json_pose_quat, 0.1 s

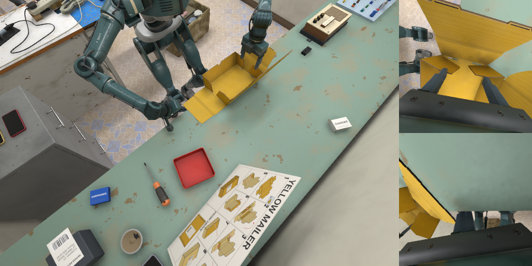R 452 -268 774, 3 71 -71, -39 -64 -66, 0. L 525 103 891, 1 -2 -100, 100 -2 1, 82. Base. Camera 868 -527 1576, -30 26 -92, 68 74 -2
{"right": {"position": [0.452, -0.268, 0.774], "rotation": [0.378, -0.904, 0.190, 0.064], "gripper": 0.000}, "left": {"position": [0.525, 0.103, 0.891], "rotation": [0.010, 0.714, 0.700, -0.001], "gripper": 0.082}, "base": [0.000, 0.000, 0.000]}

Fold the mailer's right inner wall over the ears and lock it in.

{"right": {"position": [0.453, -0.257, 0.791], "rotation": [0.378, -0.904, 0.192, 0.064], "gripper": 0.001}, "left": {"position": [0.523, 0.106, 0.875], "rotation": [0.003, 0.714, 0.700, -0.004], "gripper": 0.083}}
